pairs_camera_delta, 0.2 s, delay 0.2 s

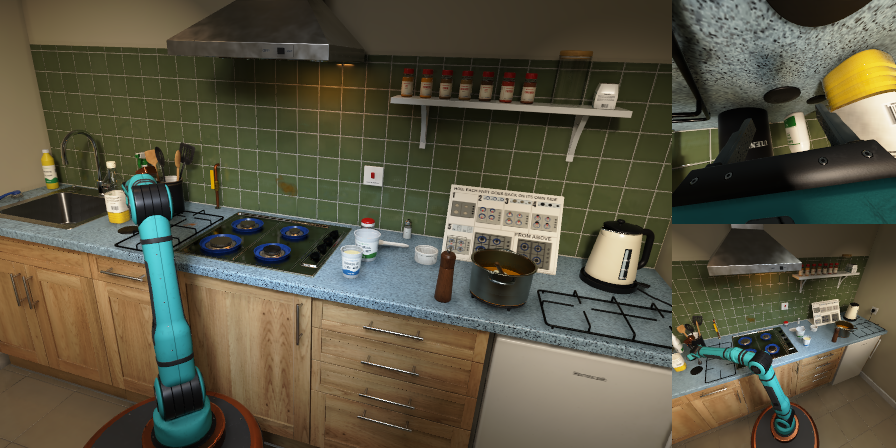R -881 -72 1959, -25 33 91, -95 8 -29, 85. Base. Camera 720, 3 -93 -36

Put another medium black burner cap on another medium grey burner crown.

position x=-4 y=+7 z=+18 | base forward=+0 left=+0 turn_left=+0.0
